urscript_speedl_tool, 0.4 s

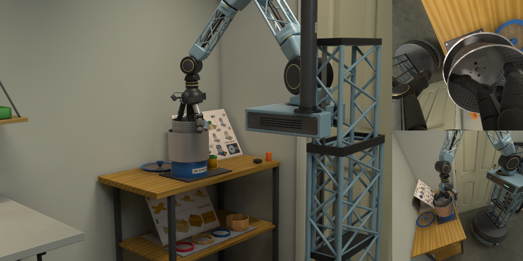R -21 330 2267, 0 100 0, -37 0 93, 42, tips 0 -73 176, 30 108 170, 0 -8 165, -30 108 170. Camera 569, 0 15 99, 100 2 0

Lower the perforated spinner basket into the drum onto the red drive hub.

speedl(in_tool([-0.001, -0.002, 0.025, 0.00, 0.00, 0.00]), a=5)
rq_move(210)
set_thumb([0.000, 0.000, 0.000])
set_index([0.000, 0.000, 0.000])
set_middle([0.000, 0.000, 0.000])
set_ring([0.000, 0.000, 0.000])
